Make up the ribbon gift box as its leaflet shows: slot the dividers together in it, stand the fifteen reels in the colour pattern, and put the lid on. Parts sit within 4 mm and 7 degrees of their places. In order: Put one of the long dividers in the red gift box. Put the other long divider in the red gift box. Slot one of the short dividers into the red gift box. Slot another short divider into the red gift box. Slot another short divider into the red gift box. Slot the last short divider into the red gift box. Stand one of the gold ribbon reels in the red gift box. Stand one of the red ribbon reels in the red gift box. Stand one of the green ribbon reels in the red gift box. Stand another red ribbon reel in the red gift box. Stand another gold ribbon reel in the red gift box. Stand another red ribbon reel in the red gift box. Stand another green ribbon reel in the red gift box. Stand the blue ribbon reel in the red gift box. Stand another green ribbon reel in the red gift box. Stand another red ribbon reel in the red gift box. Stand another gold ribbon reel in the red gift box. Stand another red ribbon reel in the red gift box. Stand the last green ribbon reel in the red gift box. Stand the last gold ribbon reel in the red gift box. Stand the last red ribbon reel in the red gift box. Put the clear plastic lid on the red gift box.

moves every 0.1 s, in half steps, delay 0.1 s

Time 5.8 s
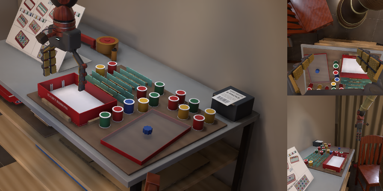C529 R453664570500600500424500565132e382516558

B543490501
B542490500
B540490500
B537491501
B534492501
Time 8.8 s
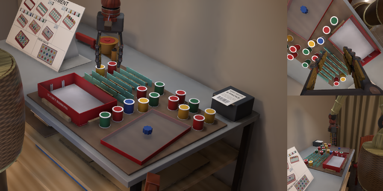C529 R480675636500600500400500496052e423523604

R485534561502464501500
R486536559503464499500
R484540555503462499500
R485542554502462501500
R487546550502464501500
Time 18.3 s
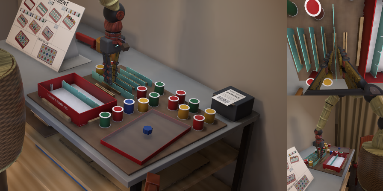C529 R481711672500600500426500433016e437553634

hold
R498500499
hold
hold
hold
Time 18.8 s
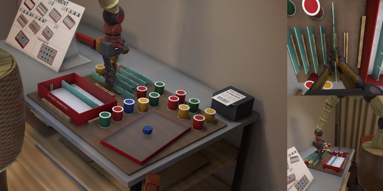C529 R481713672500600500426500433001e438555635

hold
R498470499
R498440496
R489418487500496500500
R474418473499494502500
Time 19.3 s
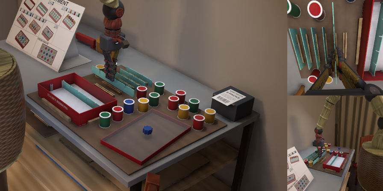C529 R481705671501600501426501433001e436551633

R454442452500492500500
R435474432499490502500
R425498422499490502500
R425502422499490502500
R425502422499490502500
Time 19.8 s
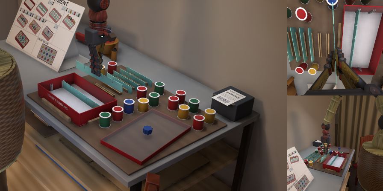C529 R466696656501600501432501427001e426536623

R425500422499490502500
R427500423500490500500
R433502428498490499500
R449500445497492501500
R466500464499494502500
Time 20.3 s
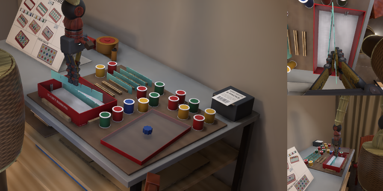C529 R447697636501600501439501421001e419530615

R482500483
hold
hold
hold
R499508497
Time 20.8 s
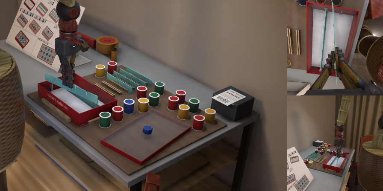C529 R444698633500600501440501420001e418529613

R500520496500504500500
R501520498500512500500
R500512500500520500500
R498506499500524500500
R498506499500524500500
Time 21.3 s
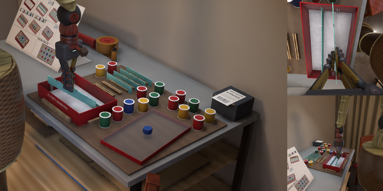C529 R445702633500600500432500427001e421532615

R499510497501516498500
R499516497
R500522500
R500526500
R498528499
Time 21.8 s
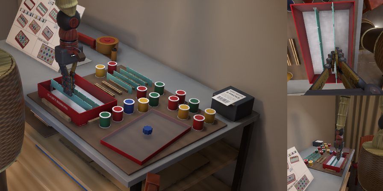C529 R445707633500600501426501433001e423536617

R499526497500500500510
R499518497
R499512497
R498504499
hold
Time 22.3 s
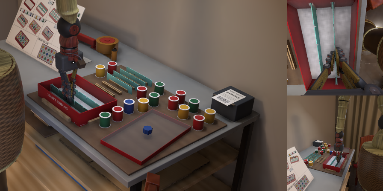C529 R445713633500600500426500433008e427541620

hold
hold
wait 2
R499468497
R503440502
R525434524
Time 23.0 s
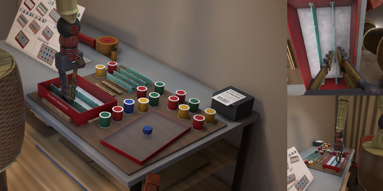C529 R445711633500600500426500433016e426540619

R551448548
R573470570
R580492577
R580502577
R578500576
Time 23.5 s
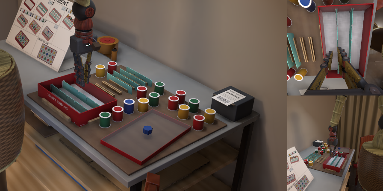C529 R459700647500600500426500433016e425536620

R578498576
R578500576
R577500575
R573500570
R557498554
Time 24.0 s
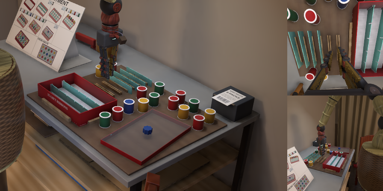C529 R480701668500600500426500433016e434546630

R535498535
R514498515
hold
R499496497
hold
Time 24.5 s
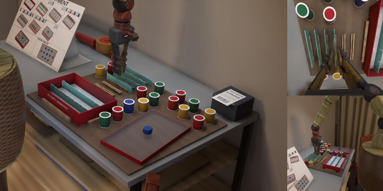C529 R489702677500600500426500433016e437551633

hold
hold
R498516499
R498534499
R497544498
